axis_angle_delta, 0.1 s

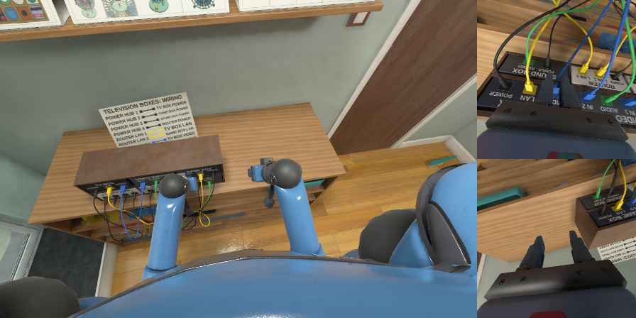R 407 -137 216, 50 12 -86, 0 99 14, 50. L 445 134 114, 42 0 -91, 0 100 0, 17. Base. Camera 97 -12 833, 52 -9 -85, -17 -99 0

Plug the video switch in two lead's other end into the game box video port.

right position: 0.0 0.0 0.0
left position: 0.6 0.0 0.0; rotation: -0.24 -0.89 -0.39 0.2; gripper: 0.0
base: 0.0 0.0 0.0
